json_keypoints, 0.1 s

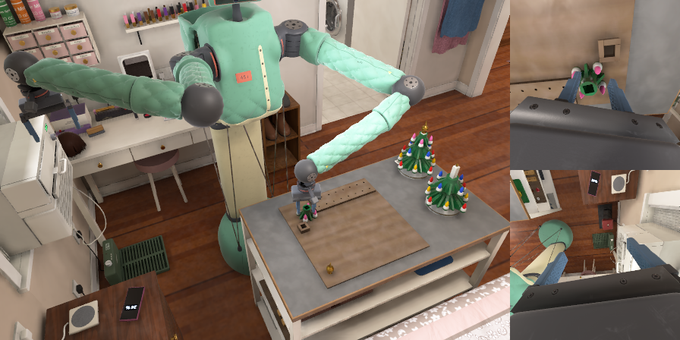R 290 -752 1393, 0 0 -100, 0 -100 0, 110. L 577 -24 874, 0 0 -100, -44 -90 0, 50. Base. Camera 1425 -605 1977, -70 31 -65, 47 88 -9
{"right": {"points": [290.3, -752.3, 1513.4, 290.0, -687.1, 1393.6, 290.1, -817.1, 1393.3]}, "left": {"points": [577.3, -23.9, 993.7, 562.1, -55.4, 873.8, 592.7, 7.4, 873.7]}, "base": [0.0, 0.0, 0.000]}

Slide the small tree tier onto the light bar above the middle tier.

{"right": {"points": [290.3, -752.5, 1512.9, 290.1, -687.4, 1393.0, 290.1, -817.4, 1392.9]}, "left": {"points": [573.1, -20.3, 997.7, 563.3, -54.0, 877.8, 582.8, 13.1, 877.7]}}
